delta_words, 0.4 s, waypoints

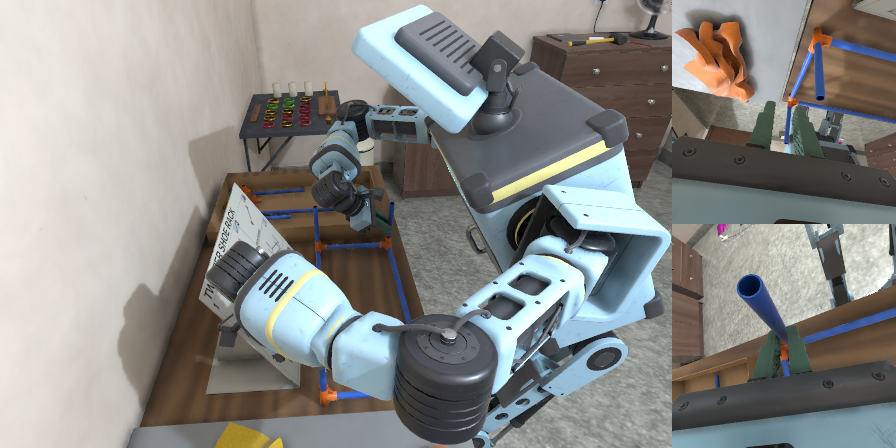R 113 637 948, 69 68 25, 1 34 -94, 11. L -46 570 473, 49 87 2, -4 0 100, 22. Base. Camera 770, -2 55 83, 100 3 0

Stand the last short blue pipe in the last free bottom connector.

R right 2 down 29 near 4 tipaway 0 close 11 L up 1 tipaway 0 B500500500
